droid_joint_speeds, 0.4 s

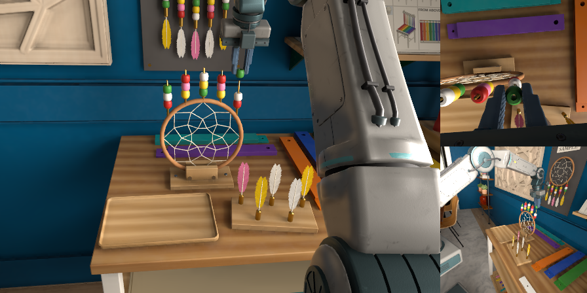R joints 32 44 11 58 -8 64 4, 679 -315 334, 22 -11 -97, -45 -90 0, 19. Torso joints 525. Base. Camera -22 242 590, 71 -52 -48, -56 -82 5

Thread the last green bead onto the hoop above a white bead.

[0.00, 0.00, 0.00, 0.04, 0.00, -0.05, 0.00, 0.91, 0.000, 0.000, 0.000, 0.000]
